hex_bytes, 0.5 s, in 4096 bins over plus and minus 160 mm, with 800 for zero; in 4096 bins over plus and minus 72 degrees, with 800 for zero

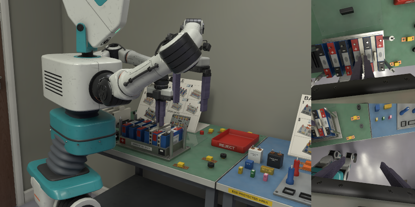R 125 270 1105, 0 100 0, 61 0 -79, 128. L 32 448 1435, 0 100 0, 82 0 -58, 7. Base. Camera 1399, 1 24 97, 100 -3 0

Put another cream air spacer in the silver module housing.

8008008008008008000007FE7FE89B800800800D3D800800800
